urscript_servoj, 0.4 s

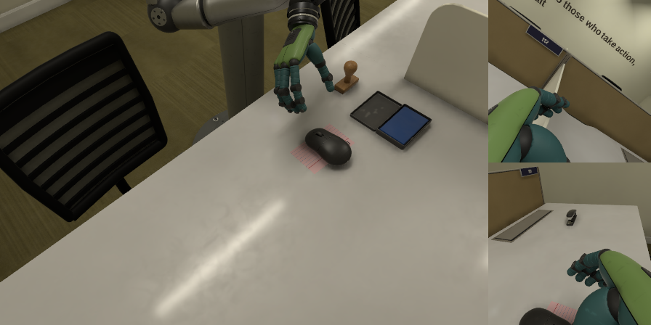R joints 17 5 -50 103 -42 -95 121, 531 -50 129, 66 15 -74, 36 -92 14, 80, tips 15 -1 125, 21 94 126, 4 94 125, -13 95 121, -28 96 107. L joints -25 22 5 140 6 -34 96, 445 230 270, 72 -65 -25, -68 -73 -5, 96, tips 15 12 123, 21 -106 124, 4 -106 125, -13 -107 122, -28 -104 102. Camera 965 -358 646, -54 19 -82, 39 92 -5
servoj([0.2944, 0.0933, -0.8763, 1.7953, -0.7383, -1.6582, 2.1142]) # right
rq_move(43) # right
set_thumb([0.015, -0.001, 0.125]) # right
set_index([0.021, 0.094, 0.126]) # right
set_middle([0.004, 0.094, 0.125]) # right
set_ring([-0.013, 0.095, 0.121]) # right
set_little([-0.028, 0.096, 0.107]) # right
servoj([-0.4403, 0.3811, 0.0795, 2.4447, 0.0961, -0.5974, 1.6736]) # left
rq_move(0) # left
set_thumb([0.015, 0.012, 0.123]) # left
set_index([0.021, -0.106, 0.124]) # left
set_middle([0.004, -0.106, 0.125]) # left
set_ring([-0.013, -0.107, 0.122]) # left
set_little([-0.028, -0.104, 0.102]) # left

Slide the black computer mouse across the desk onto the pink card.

servoj([0.2422, 0.1393, -0.8967, 2.0348, -0.7769, -1.7983, 2.0110]) # right
rq_move(41) # right
set_index([0.021, 0.095, 0.125]) # right
set_middle([0.004, 0.095, 0.125]) # right
servoj([-0.4402, 0.3804, 0.0794, 2.4449, 0.0952, -0.5981, 1.6735]) # left
